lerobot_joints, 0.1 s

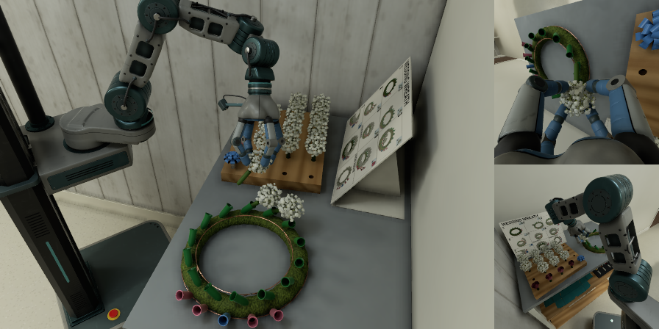R joints 41 -11 20 99 56 49 -74, 392 -457 157, -31 -45 -84, 95 -12 -29, 45, tips 0 -32 157, 34 0 157, 0 32 158, -32 0 157. Torso joints 584. Base. Camera -19 -1117 796, 38 66 -65, 86 -51 -2
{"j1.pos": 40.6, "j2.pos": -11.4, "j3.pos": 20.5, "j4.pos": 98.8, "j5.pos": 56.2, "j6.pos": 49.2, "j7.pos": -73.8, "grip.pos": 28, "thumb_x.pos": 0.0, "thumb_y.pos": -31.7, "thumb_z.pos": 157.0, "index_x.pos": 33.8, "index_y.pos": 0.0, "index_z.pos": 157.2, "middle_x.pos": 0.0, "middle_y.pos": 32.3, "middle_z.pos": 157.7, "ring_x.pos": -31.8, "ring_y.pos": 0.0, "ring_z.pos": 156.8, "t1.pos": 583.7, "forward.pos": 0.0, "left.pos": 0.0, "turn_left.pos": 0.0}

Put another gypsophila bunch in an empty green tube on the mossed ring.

{"j1.pos": 42.3, "j2.pos": -10.7, "j3.pos": 22.6, "j4.pos": 101.2, "j5.pos": 54.4, "j6.pos": 44.9, "j7.pos": -72.4, "grip.pos": 19, "thumb_x.pos": 0.0, "thumb_y.pos": -15.5, "thumb_z.pos": 150.6, "index_x.pos": 10.6, "index_y.pos": 0.0, "index_z.pos": 147.6, "middle_x.pos": 0.0, "middle_y.pos": 7.9, "middle_z.pos": 147.2, "ring_x.pos": -10.3, "ring_y.pos": 0.0, "ring_z.pos": 147.6, "t1.pos": 583.7, "forward.pos": 0.0, "left.pos": 0.0, "turn_left.pos": 0.0}
